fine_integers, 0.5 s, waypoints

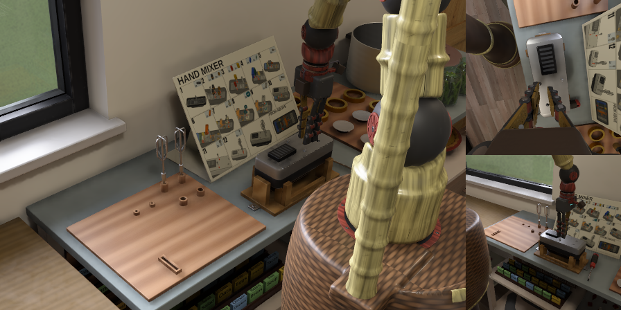R 441 -340 174, 0 1 -100, 98 -19 0, 18. Base. Camera -334 888 1038, 53 -64 -55, -75 -66 5
44089,-33994,17408,-24180,-19927,-52,1817,0,0,0

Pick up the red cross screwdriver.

48055,-42269,16694,-28350,-11507,383,4777,8,-13,0
